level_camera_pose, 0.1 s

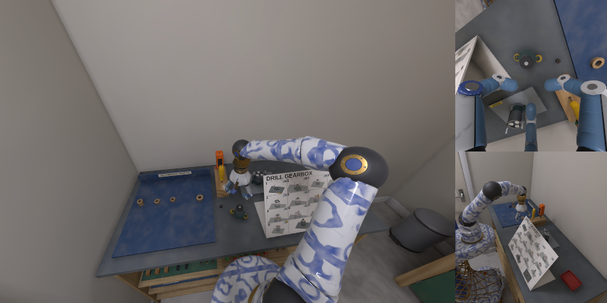R 55 586 449, 1 100 1, -65 0 76, 47, tips 0 -31 132, 27 16 133, -27 16 133. Base. Camera 753, 0 61 79, 100 0 0
R514647362501600501435500576047t500500500i500500500m500500500 B500500500

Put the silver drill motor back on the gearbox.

R515658357501600500438500578047m500500501
